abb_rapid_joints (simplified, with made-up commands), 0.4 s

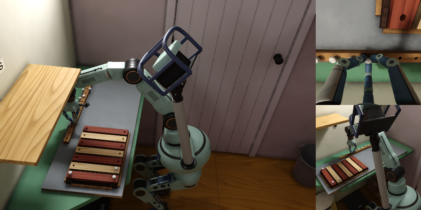R joints 0 17 80 0 69 -54, 539 2 56, -1 0 -100, 58 81 0, 11, tips 0 -13 146, 12 7 146, -12 7 146. Torso joints 56. Base. Camera 182 1256 1262, -7 -76 -65, -100 3 6
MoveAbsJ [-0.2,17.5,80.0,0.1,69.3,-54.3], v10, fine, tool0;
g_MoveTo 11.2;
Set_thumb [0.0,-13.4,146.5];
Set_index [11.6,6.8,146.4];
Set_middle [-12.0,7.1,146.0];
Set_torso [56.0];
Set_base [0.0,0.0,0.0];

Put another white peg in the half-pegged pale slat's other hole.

MoveAbsJ [-0.3,16.1,77.6,0.0,73.1,-54.2], v80, fine, tool0;
g_MoveTo 0.0;
Set_thumb [0.0,-3.1,141.5];
Set_index [-1.4,-1.3,138.9];
Set_middle [-0.4,0.7,139.3];
Set_base [-0.2,0.0,0.0];
